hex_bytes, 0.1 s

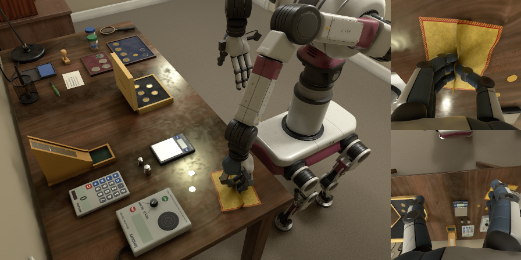R 124 641 944, 0 100 0, 49 0 -87, 126, tips 0 -75 145, 23 74 147, 0 74 147, -23 74 147. L 128 872 643, 1 100 0, -97 1 -23, 0, tips 0 7 142, 23 -6 145, 0 -10 146, -23 -6 145. Camera 889, 0 70 72, 100 0 0

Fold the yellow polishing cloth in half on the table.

80080080080080080000080080080080080080080080080080080080080480E77C7877FF800FFC800800800800800800800800800800800800
